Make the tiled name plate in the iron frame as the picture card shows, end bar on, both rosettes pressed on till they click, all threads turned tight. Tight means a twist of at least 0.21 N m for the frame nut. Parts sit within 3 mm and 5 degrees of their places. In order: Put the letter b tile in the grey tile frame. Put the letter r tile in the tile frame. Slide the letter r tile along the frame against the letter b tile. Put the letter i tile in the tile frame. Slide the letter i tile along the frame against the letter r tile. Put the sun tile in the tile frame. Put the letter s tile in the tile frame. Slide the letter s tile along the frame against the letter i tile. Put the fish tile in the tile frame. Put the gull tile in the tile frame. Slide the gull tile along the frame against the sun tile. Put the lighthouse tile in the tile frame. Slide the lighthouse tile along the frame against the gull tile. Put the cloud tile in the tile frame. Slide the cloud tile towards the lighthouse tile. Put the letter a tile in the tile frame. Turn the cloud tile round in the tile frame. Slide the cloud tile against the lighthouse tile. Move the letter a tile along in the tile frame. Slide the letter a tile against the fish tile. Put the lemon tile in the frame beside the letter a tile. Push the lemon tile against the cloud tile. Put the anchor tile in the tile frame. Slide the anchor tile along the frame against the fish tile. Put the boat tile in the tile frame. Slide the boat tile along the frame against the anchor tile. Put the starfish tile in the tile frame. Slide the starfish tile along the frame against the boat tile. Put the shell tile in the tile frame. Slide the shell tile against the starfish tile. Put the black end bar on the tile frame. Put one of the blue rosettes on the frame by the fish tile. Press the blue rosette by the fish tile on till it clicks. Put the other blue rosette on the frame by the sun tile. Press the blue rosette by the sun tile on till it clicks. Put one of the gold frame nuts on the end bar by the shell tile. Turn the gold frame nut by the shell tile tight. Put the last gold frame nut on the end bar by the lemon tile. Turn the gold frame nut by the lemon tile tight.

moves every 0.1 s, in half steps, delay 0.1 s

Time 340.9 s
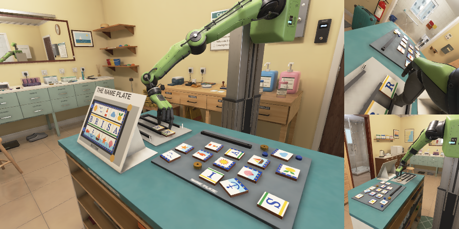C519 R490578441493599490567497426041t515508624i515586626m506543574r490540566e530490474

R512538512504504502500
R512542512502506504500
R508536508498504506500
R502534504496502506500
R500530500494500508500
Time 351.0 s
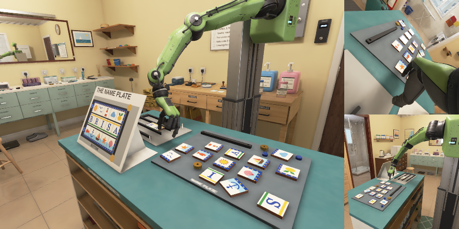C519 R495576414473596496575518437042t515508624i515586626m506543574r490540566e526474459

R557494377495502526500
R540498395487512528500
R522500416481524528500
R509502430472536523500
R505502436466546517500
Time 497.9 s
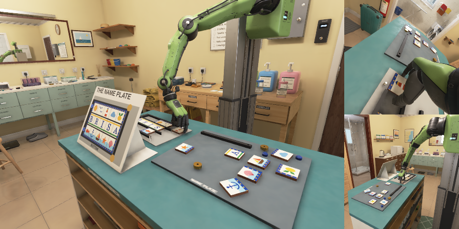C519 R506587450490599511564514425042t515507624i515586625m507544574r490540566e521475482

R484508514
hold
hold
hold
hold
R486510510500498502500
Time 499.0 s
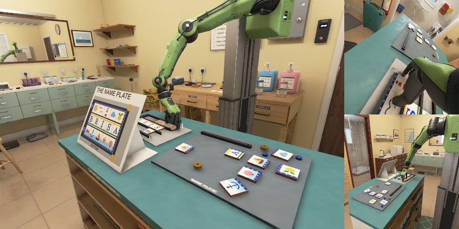C519 R497586461486599509565516425043t515507624i515587625m507544574r490540566e522477487

R459506543
R470502530500500504500
R480486516498500494500
R488468506496498486500
R492466500496496484500
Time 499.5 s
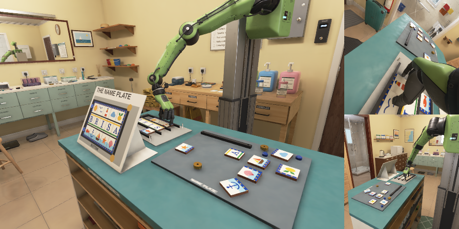C519 R489583470485599507565515426042t515507624i515586625m507544574r490540566e524479491

R494474498498496486500
R496486498
R498498500500500496500
hold
hold
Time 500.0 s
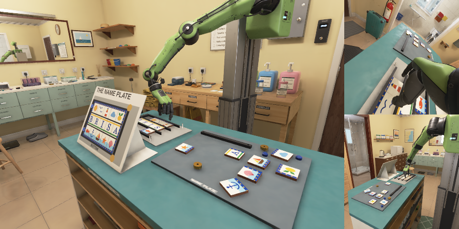C519 R489578470493600505568508427042t515507624i515586625m507544574r490540566e523479490

hold
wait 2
R498508484
R499510462500498502500
R505512426498496504500
R512510398498496504500
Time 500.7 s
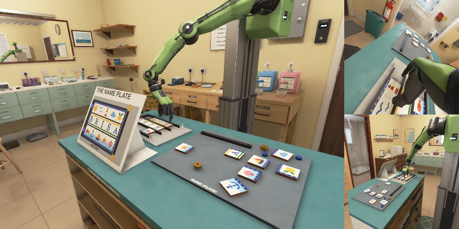C519 R490578465492600505568509427042t515507624i515586625m507544574r490540566e523479488

R522508376496496504500
R528504370496496504500
R536502369496496506500
R542500375496496506500
R554500377496498506500
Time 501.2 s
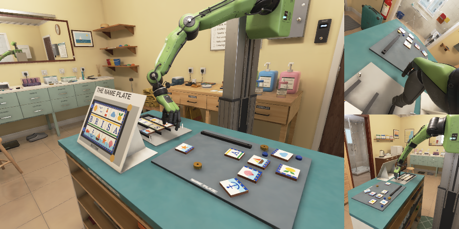C519 R498578433488599502570510430042t515507624i515586625m507544574r490540566e522474474

R564502381496502506500
R578504389496506506500
R591506403498508506500
R601508421498512504500
R607512442500516504500
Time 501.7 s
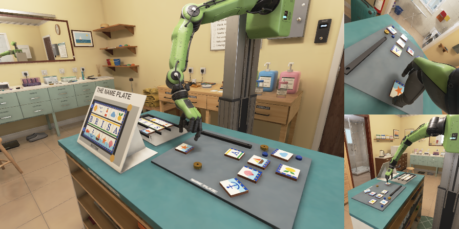C519 R518576406483598501567512427042t515507624i515586625m507544574r490540566e523468460

R604514474502522504500
R596516503504526504500
R586516523504526504500
R576510531504524502500
R556506527502520502500
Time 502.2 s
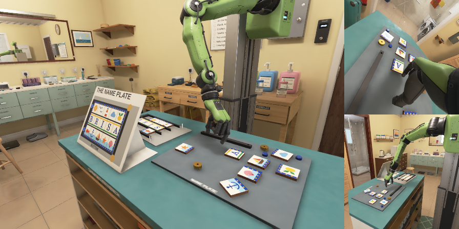C519 R540578404480598506552516416042t515507624i515586625m507544574r490540566e524464454

R536506515502512502500
R518508506
R508508500
hold
R502508498500500500500
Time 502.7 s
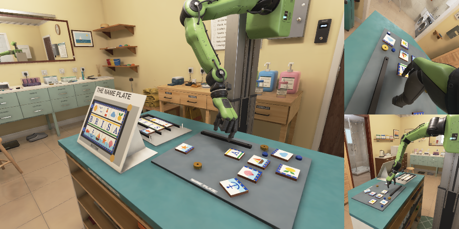C519 R549577409480597509543518412042t515507624i515586625m507544574r490540566e524464454

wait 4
B500500501
R504508496 B500500511
B500500528
B500500546
R506508494 B500500559
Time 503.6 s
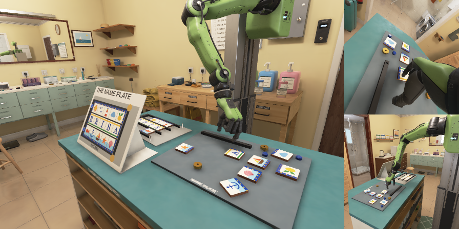C519 R554577405479598508547517414042t515507624i515586625m507544574r490540566e526464451

B500500563
B500500561
B500500549
B500500532
B502500512
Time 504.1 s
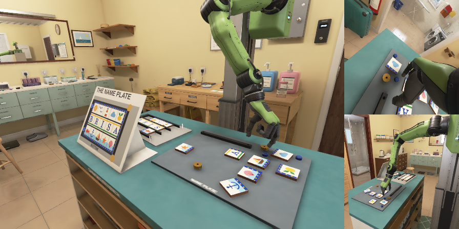C519 R579577393478597504564518425042t515507624i515586625m507544574r490540566e542464432

R500510500 B512500502
R500510498 B525500499
B532500500
B528500500
B516500500
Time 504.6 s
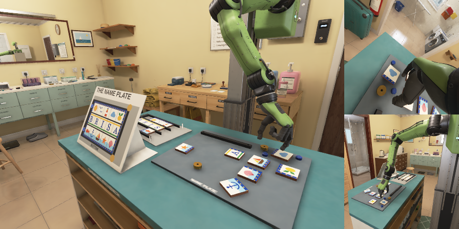C519 R588577386478597504565517426042t515507624i515586625m507544574r490540566e550464425

hold
hold
hold
hold
hold
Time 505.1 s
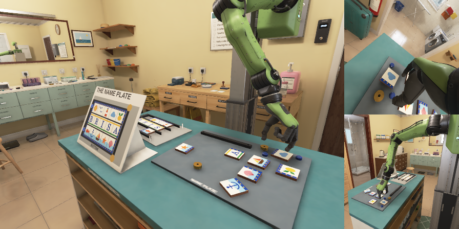C519 R588577385478598504565517426042t515507624i515586625m507544574r490540566e553464422

hold
hold
hold
hold
hold
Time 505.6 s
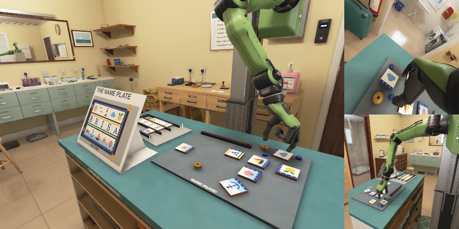C519 R589577385478597504565517426042t515507624i515586625m507544574r490540566e554464422

hold
hold
hold
hold
hold
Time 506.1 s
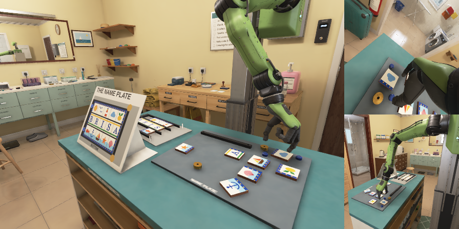C519 R589577384478597504565518426042t515507624i515586625m507544574r490540566e553464422

R506514493500500494500
R509520490500502485500
R513530491499502473500
R518536494498502468500
R517536498494502474500
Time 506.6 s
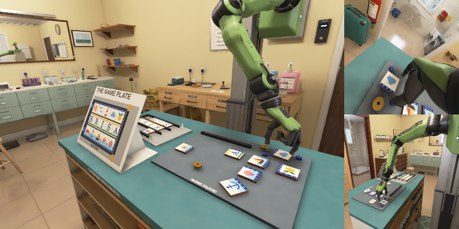C519 R591580383491600504566509425042t515507624i515586625m507544574r490540566e552469427

R515532500493500488500
R511530499489500501500
R509530498489500510500
R507528498491500510500
R504522499494500509500
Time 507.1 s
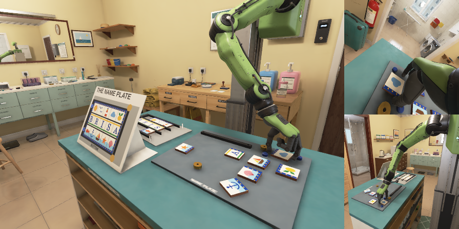C519 R594586384495600496566500425042t515507624i515586625m507544574r490540566e551481437

hold
hold
hold
Rt500508500i500492500
Rt500512500i500489500
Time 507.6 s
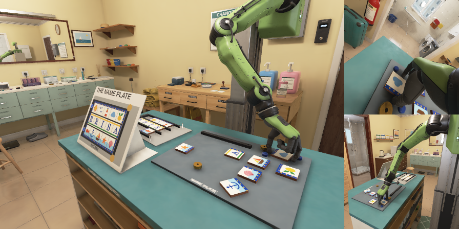C519 R594588384493600494566500425042t515508624i515585625m507544574r490540566e552484439

R500508498t500501500i500498500
Rt500503500i501493500m500500498r500500499
Rt501505499i502491499m500500497r500500497
Rm500500497
Rt501508499i502490499m500500497r500500497
Ri501490499m500500497r500500497
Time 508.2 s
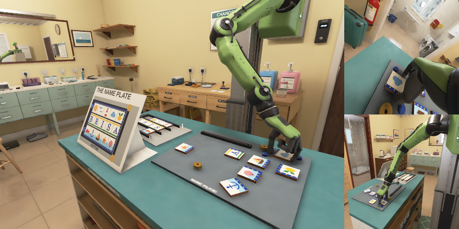C519 R594588383493600494566500425033t515514624i515581625m507544571r490540563e552484439

Rm500500497
Rm500500497r500500497
hold
R499502498t501508500m500500497r500501497
R497494497503500503500
R501480494505500503500m500500497r500501498
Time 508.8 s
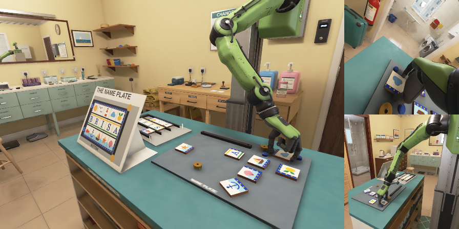C519 R594588383492600494566500425033t515514624i515580625m507544566r490540558e552484439

R505470495509500504500
R513472491507502504500t500509499m500501498r500501499
R521482481501510504500
R533490469493518504500
R543490459487526503500
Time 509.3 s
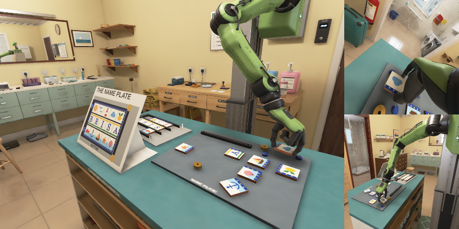C519 R595580382489599499563506423033t515514625i515580625m507545563r490542556e552474431

R543490461487526503500
R534492469489520501500
R521498481494512500500
hold
hold
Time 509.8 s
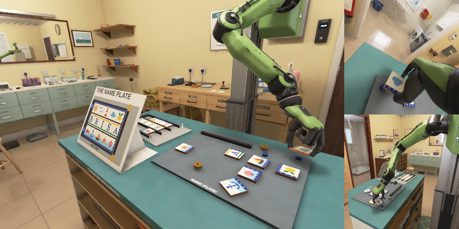C519 R603577374486599492548499412033t515514625i515580625m507545563r490542556e554481432

hold
hold
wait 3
R504504499
hold
hold
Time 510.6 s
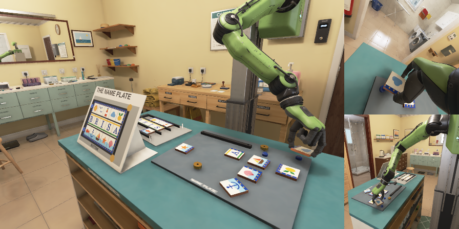C519 R604577374486599492548499412033t515514625i515580625m507545563r490542556e554482432

hold
B500500498
B500500492
B500500482
B500500471
B500500461
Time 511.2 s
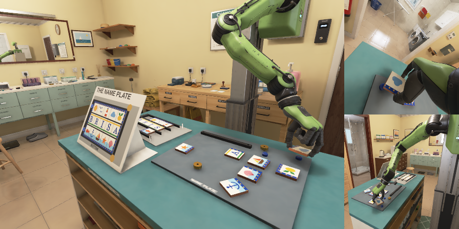C519 R601577375486599492546499411033t515514625i515580625m507545563r490542556e553482434

R500504498 B500500453
R500504498 B500500445
R500504498 B500500438
B500500431
B500500426
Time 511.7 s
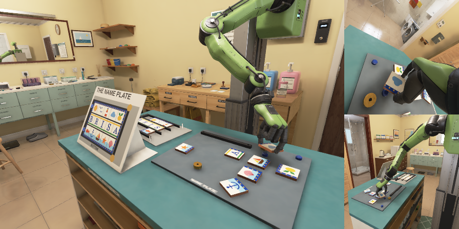C519 R577577383485599494530499404033t515514625i515580625m507545563r490542556e540482450

R500504498 B500500421
B500500418
B500500415
B500500414
B500500414
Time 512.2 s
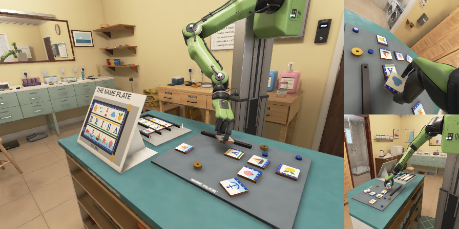C519 R543578405484599499502499400033t515514625i515580625m507545563r490542556e526482480

Rt501509499r500501499 B500500415
B500500418
B500500421
B500500426
B500500431
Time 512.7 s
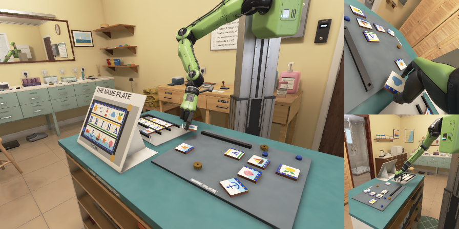C519 R515578437484599504472499404033t516514625i515580625m507545563r490543555e521482514

B500500438
B500500446
B500500455
R502502496 B500500463
B500500472
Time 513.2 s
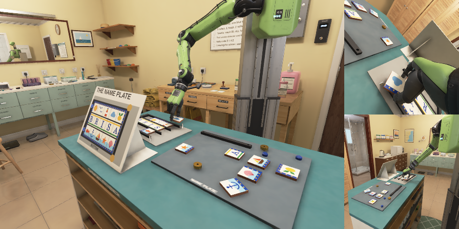C519 R501578465485599507452499412033t516514625i515580625m507545563r490543555e524482538

R501504496 B500500482
R500504494
hold
hold
hold
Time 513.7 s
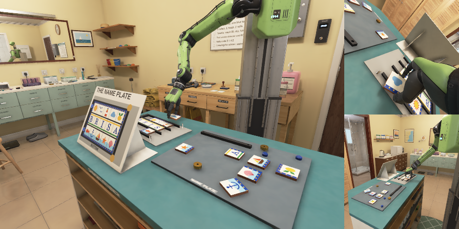C519 R499577472486599507447499415033t516514624i515580625m507545563r490543555e526482545

hold
hold
R500504486499504501500
R502504472497510503500
R509504450496522504500
